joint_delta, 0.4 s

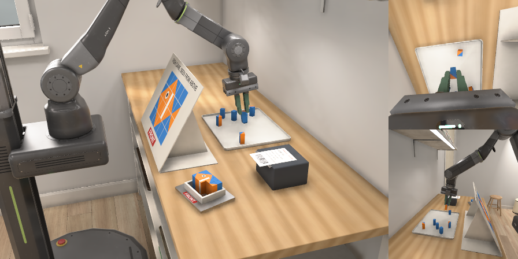R joints 5 49 75 1 48 -93, 646 -113 114, 14 0 -99, -99 6 -14, 15. Torso joints 478. Base. Camera 163 -1298 650, 23 87 -43, 96 -27 -3

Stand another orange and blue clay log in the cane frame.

R625470546573469164497 B500500500
